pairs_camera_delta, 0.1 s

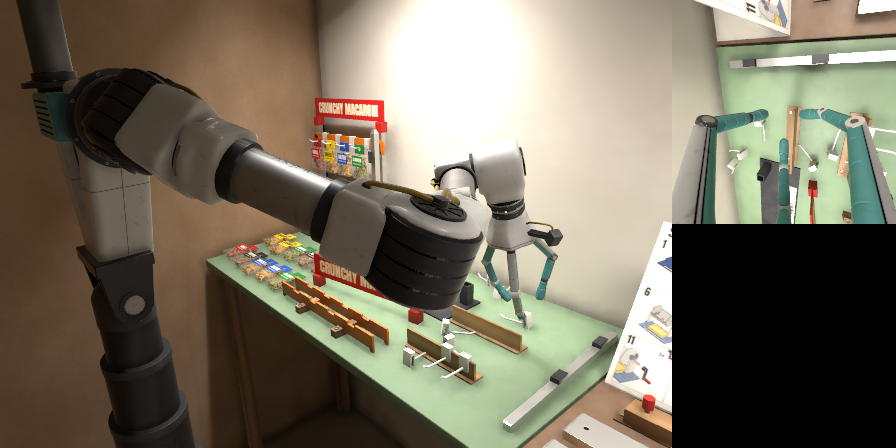R 354 147 927, 30 83 47, -94 35 -1, 53, tips 0 -34 199, 29 17 199, -27 15 199. Base. Camera 572, -6 -95 -32

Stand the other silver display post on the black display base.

position x=+49 y=+35 z=-42 rotation rx=-6.5 ry=-3.0 rz=+8.5 grip=+1 thumb thumb_x=+0 thumb_y=+0 thumb_z=+0 index index_x=+0 index_y=+1 index_z=+0 middle middle_x=+0 middle_y=+0 middle_z=+0 | base forward=+0 left=+0 turn_left=+0.0
